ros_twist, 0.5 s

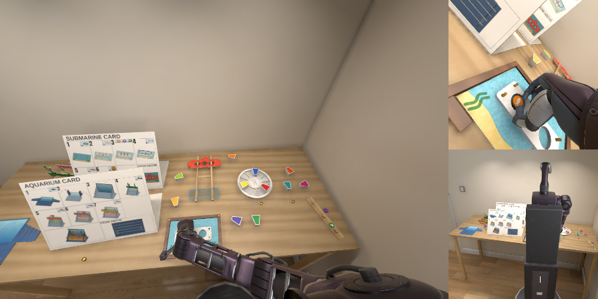R 391 97 9, 0 -1 -100, 99 13 0, 8, tips 15 23 91, 15 50 92, 5 37 54, -8 36 48, -18 34 44. Base. Camera 129 -18 764, 68 -14 -71, -21 -98 0

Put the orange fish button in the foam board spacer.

twist: {linear: {x: 0.000, y: 0.000, z: 0.000}, angular: {x: 0.00, y: 0.00, z: 0.00}}
gripper: {position: 0.018}
thumb: {thumb_x: -0.001, thumb_y: -0.020, thumb_z: 0.006}
index: {index_x: -0.004, index_y: 0.030, index_z: 0.006}
middle: {middle_x: 0.000, middle_y: 0.000, middle_z: 0.003}
ring: {ring_x: 0.000, ring_y: 0.000, ring_z: 0.003}
little: {little_x: -0.001, little_y: 0.000, little_z: 0.002}
cmd_vel: {linear: {x: 0.000, y: 0.000}, angular: {z: 0.000}}
